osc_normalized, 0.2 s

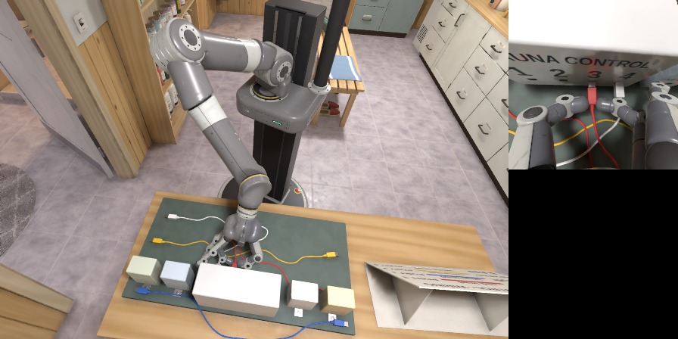R 615 186 56, 59 11 -80, 32 -94 10, 10, tips 0 -19 158, 30 105 172, 0 14 160, -30 96 176. Base. Camera 850 355 886, -56 -28 -78, -49 87 4

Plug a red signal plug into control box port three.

[0.019, 0.008, 0.005, 0.000, 0.000, 0.000, 1.00, 0.000, 0.000, 0.000, 0.000, 0.000, 0.000, 0.000, 0.000, 0.000, 0.000, 0.000, 0.000, 0.000, 0.000, 0.000]
